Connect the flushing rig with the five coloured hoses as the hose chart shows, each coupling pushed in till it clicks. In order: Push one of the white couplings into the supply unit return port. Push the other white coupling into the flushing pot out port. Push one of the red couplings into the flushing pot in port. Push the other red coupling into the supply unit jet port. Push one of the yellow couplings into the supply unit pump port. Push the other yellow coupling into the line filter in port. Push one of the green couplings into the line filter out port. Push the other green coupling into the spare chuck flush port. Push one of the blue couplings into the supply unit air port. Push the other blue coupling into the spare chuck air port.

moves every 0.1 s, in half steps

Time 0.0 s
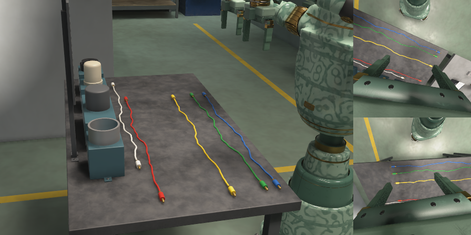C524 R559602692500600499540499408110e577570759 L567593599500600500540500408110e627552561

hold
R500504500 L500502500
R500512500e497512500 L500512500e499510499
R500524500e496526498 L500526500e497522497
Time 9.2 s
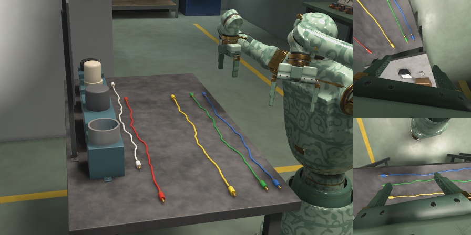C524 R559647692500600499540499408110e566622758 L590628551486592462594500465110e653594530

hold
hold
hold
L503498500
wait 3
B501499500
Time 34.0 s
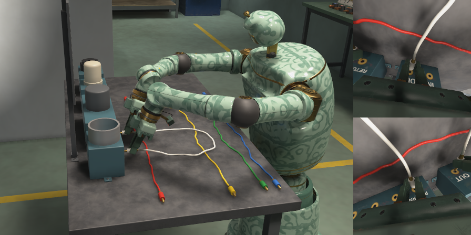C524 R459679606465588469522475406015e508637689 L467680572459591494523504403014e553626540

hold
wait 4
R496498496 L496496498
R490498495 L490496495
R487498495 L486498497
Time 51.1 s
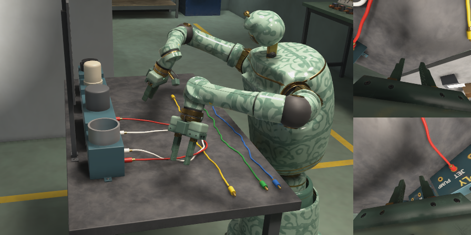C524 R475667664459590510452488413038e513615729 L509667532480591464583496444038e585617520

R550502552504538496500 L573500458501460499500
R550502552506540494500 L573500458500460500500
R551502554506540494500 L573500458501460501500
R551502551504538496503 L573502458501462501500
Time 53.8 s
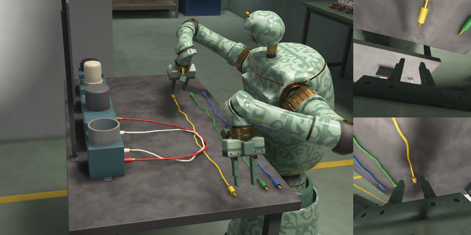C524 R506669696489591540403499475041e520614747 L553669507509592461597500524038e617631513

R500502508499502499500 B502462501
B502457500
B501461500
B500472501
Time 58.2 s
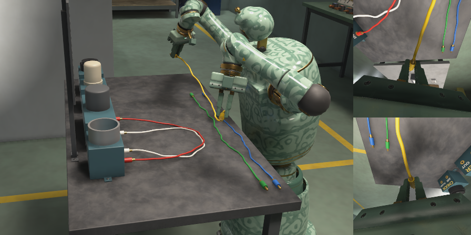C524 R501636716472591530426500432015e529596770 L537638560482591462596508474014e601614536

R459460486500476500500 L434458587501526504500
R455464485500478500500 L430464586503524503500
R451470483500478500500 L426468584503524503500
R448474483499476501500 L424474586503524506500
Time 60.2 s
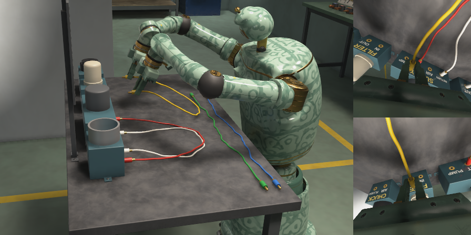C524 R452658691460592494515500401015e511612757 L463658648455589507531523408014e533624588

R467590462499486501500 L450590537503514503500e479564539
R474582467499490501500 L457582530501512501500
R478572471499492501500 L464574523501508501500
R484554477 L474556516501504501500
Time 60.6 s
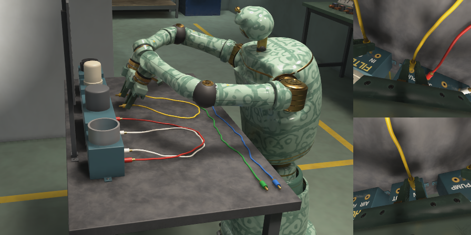C524 R446675684460591491522500403015e506621752 L454675653455589511524524406014e529635596

R491538484500496500500 L483538511501504501500
R496518493 L493520507
hold
hold
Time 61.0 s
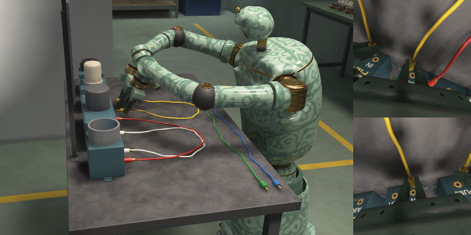C524 R445679683461591491524500403015e504624749 L452679654455589512522524406014e529639599

hold
hold
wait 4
R490498504 L492500488
R479498507 L482504478
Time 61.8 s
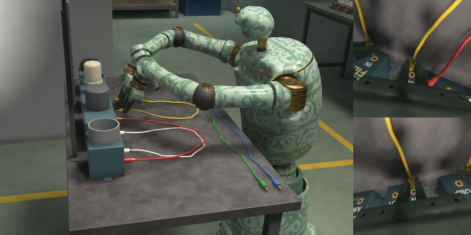C524 R443679684461591491523500403015e504624749 L451679653455589512522524406014e529639598

R477498505 L482504478
R483498502500500500500 L486500485
R493498501
R499498501 L500498500
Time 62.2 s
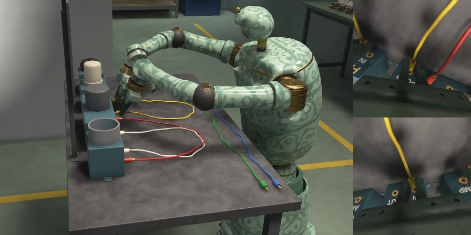C524 R440679684461592491523500403015e504625748 L448680650455589512522525406014e529639599

hold
hold
R496498498 L496498498
R490498495 L489498497
R486498494 L486498497
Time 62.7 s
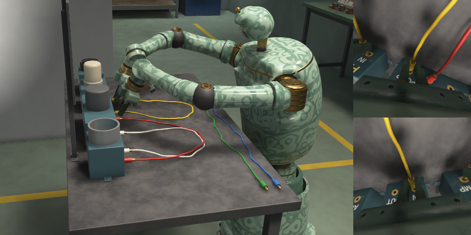C524 R439679684461592491523500403015e504625747 L447680650455589512522524406014e529639600

R485498495 L485498495
R483498494 L482496495
R479498495 L476498495
R473498492 L472498494
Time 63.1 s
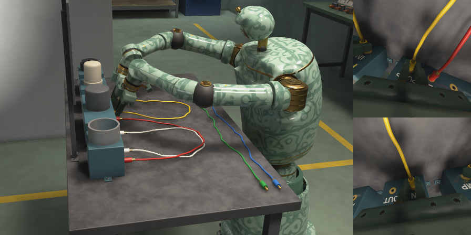C524 R436679683462592491523500403015e503626743 L444680649457589512523524406014e528638604

R471498492 L469498494
R471498492 L469500494
hold
hold
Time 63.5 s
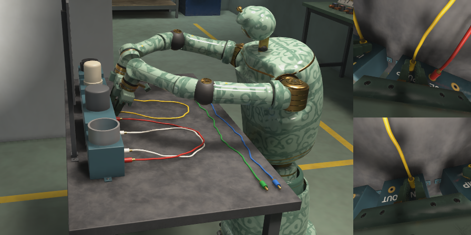C524 R435679683463593492523500403015e502626741 L443680649458590512524524406014e528638608

R493498498 L490500498500500508500
R503498500 L501500501
R504498502 L504500502
hold
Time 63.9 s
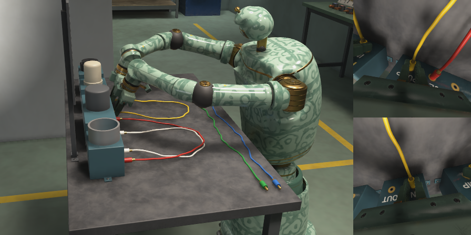C524 R435679683461592491523500403015e502626743 L443680649455589512523525406014e528638603

hold
hold
hold
R506496500
hold
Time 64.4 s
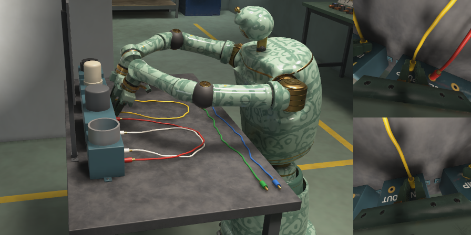C524 R435679683460591491523500403015e503626743 L443680649455588512523525406014e528638603

hold
R503496500 L500498500
R501496499501500499523 L497498500500500500524
hold
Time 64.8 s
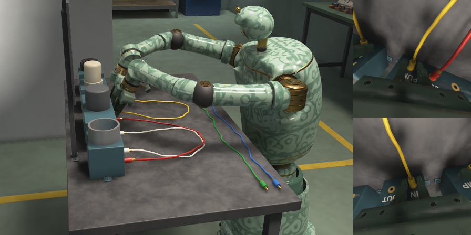C524 R435679682461592491523501403038e503626743 L443680649455588512523525406038e528638604

R501498501500500500500
hold
R503494500 L504494502
R511478503 L511474500
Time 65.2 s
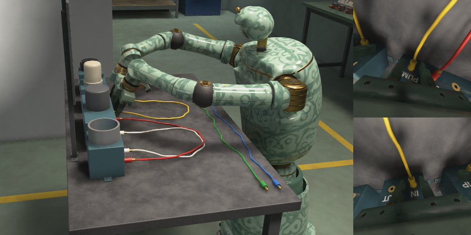C524 R435678683461592491523500403038e503626743 L443679649455588512523525406038e528638604

R522458506500502500500 L523452498500498500500
R532444511500510500500 L540440476499490499500e508472454
R541442514500520500500 L555442448496482498500
R539460515500528500500 L560466421496474498500
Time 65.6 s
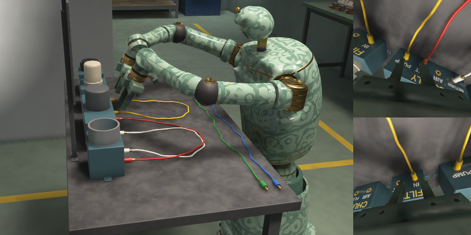C524 R441668685460591494516500401038e505619747 L450669644454589508529524407038e530632594

R535482516500530500500 L562488408496468498500
R532496516500532500500 L563500404496466496500
R535498516500532500500 L565502403494466494500
R538498517500532500500 L566500401496466496500e540490426
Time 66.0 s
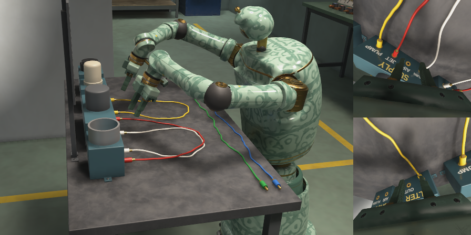C524 R449666689459591504490500401038e507615749 L465667621455589493553520418038e537629575

R538498517501532499500 L568500403496466496500e544496428
R538498517501532499500 L568500403494466494500
R538500517500532500500 L568500403494466494500
R538498517500532500500 L569500404496466496500
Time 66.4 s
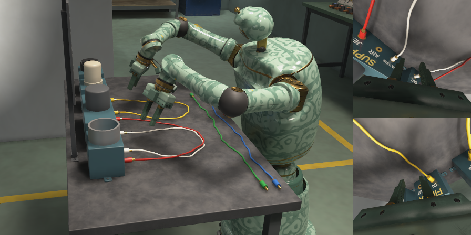C524 R457666692462591513466499406038e508613750 L480668600461590480573516433038e548627560

R538498517500532500500 L570500403497466494500
R538498517501532499500 L568500403496466493500
R538500517501532499500e501498501 L568500406496466493500
R538500517500532500500 L570500406497466494500
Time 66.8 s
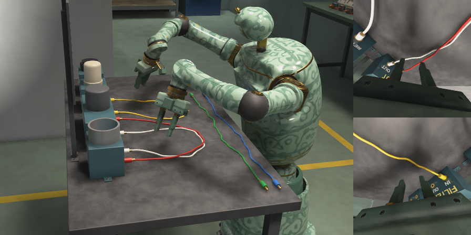C524 R465666696466592522444500417038e509612751 L494668580471591470587512453038e561625548

R539498518500532500500 L569500404497466494500
R539496515500532500500 L569500404497466494500
R539500515501532499500 L570500406497466494500
R539500515501532499500 L570498406497466494500
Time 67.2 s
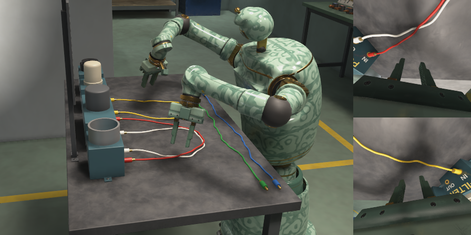C524 R473666698472592529428500431038e509610751 L507668562481591464596509472038e576625540

R541498517500532500503 L570498406499466493500
R538498517500532500500 L570500409499466493500
R538498517500532500500 L570500409499466493500
R539500515501530499500 L570500409499466493500
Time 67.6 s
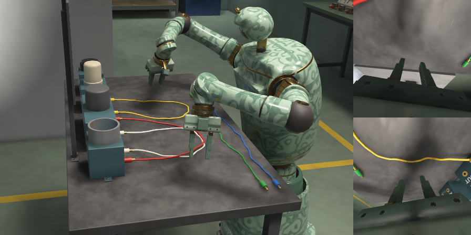C524 R482666702481592535412499453041e510610753 L524668539496592460600504500038e591627535

R541500514501530499500 L569498410499466493500
R535498514500528500500e501502501 L562498420499470496500e550502494
R529498511500524500500e500504506 L551500432499476496500e541502497
R522500509500518500500e498506504 L540500449499480496500e527504499
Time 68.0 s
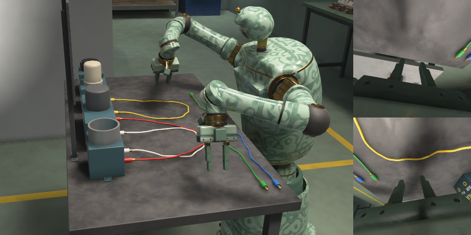C524 R489666705488591539404500471041e511610754 L536668523507592461598501520038e602628533

R517500506500512500500 L528500463499486496500
L516498479499492499500
hold
hold
